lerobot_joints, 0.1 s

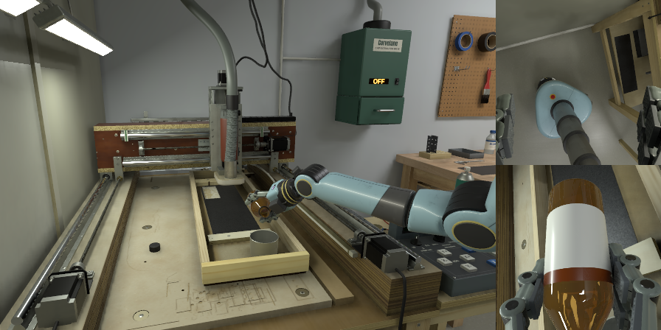R joints 24 28 67 14 -38 -111, 661 -531 974, 79 -27 -56, -62 -39 -68, 52. L joints 32 110 143 114 -78 -101, 294 326 1327, 35 -8 -93, 44 -86 24, 104. Torso joints 576. Camera 256 210 1319, 49 -83 -25, -86 -51 1
{"right_j1.pos": 23.7, "right_j2.pos": 27.6, "right_j3.pos": 67.4, "right_j4.pos": 13.6, "right_j5.pos": -37.7, "right_j6.pos": -110.9, "right_grip.pos": 50, "left_j1.pos": 32.0, "left_j2.pos": 110.0, "left_j3.pos": 142.6, "left_j4.pos": 113.9, "left_j5.pos": -77.9, "left_j6.pos": -101.4, "left_grip.pos": 100, "t1.pos": 576.4}

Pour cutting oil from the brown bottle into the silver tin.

{"right_j1.pos": 22.8, "right_j2.pos": 27.4, "right_j3.pos": 68.0, "right_j4.pos": 11.0, "right_j5.pos": -35.3, "right_j6.pos": -109.5, "right_grip.pos": 47, "left_j1.pos": 32.2, "left_j2.pos": 109.7, "left_j3.pos": 142.7, "left_j4.pos": 113.8, "left_j5.pos": -78.1, "left_j6.pos": -101.3, "left_grip.pos": 100, "t1.pos": 576.4}
